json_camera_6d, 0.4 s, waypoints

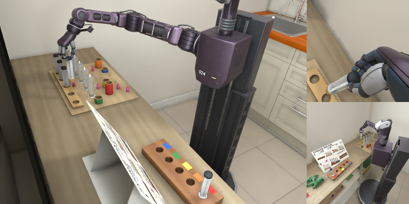R -400 -213 1201, -6 83 56, -62 41 -67, 20, tips 13 23 104, 20 56 105, 4 56 105, -9 35 47, -18 35 43. Base. Camera 765, 6 -82 -56
{"arm": {"position": [-0.400, -0.213, 1.201], "rotation": [0.782, 0.388, -0.488, -0.620, 0.408, -0.670], "gripper": 0.020, "thumb": [0.013, 0.023, 0.104], "index": [0.020, 0.056, 0.105], "middle": [0.004, 0.056, 0.105], "ring": [-0.009, 0.035, 0.047], "little": [-0.018, 0.035, 0.043]}, "base": [0.000, 0.000, 0.000]}

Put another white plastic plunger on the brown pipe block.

{"arm": {"position": [-0.285, -0.134, 1.119], "rotation": [0.791, 0.383, -0.477, -0.609, 0.413, -0.677], "gripper": 0.006, "thumb": [0.015, 0.040, 0.099], "index": [0.019, 0.048, 0.103], "middle": [0.004, 0.048, 0.102], "ring": [-0.009, 0.035, 0.047], "little": [-0.018, 0.034, 0.043]}, "base": [0.000, 0.000, 0.000]}
